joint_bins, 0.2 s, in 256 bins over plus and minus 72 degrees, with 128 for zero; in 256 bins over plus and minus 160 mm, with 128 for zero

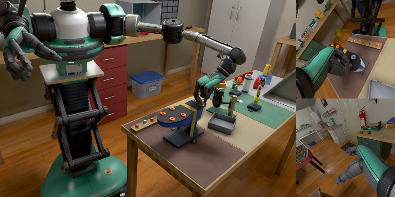R joints 62 64 -35 133 -140 79 -60, 527 -187 409, 63 56 -54, 70 -72 6, 96, tips 15 -12 123, 21 106 124, 4 106 125, -13 107 122, -28 104 102. L joints 98 47 -106 38 134 -102 -119, 526 403 170, 0 0 -100, 36 93 0, 7, tips 17 -36 124, 24 -56 124, 6 -58 125, -10 -43 56, -22 -42 51. Torso joints 263. Base. Camera 1136 -254 614, -75 47 -46, 51 86 5

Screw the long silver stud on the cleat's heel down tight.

128 128 128 128 128 128 128 255 128 128 128 128 128 128 128 128 128 128 128 128 128 128 128 131 133 124 136 132 135 136 23 128 129 128 128 127 128 128 127 128 128 128 128 128 128 128 129 128 128 128
